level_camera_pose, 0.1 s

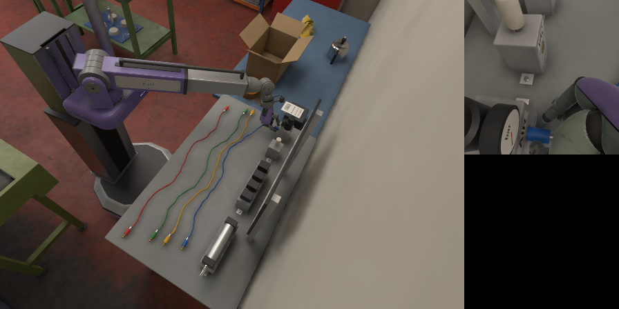R 339 1064 818, 72 70 1, -51 54 -67, 0, tips 13 38 120, 16 71 123, 7 33 70, -8 28 65, -18 31 57. Base. Camera 1126, 8 86 51, 100 -10 0
R585766455572570501449554433000t500500500i500500500m500500500r500500500l500500500 B500500500

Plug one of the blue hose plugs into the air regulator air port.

R580759457571570502449554433019t502486502i499508500m499502511r500502509l500500508
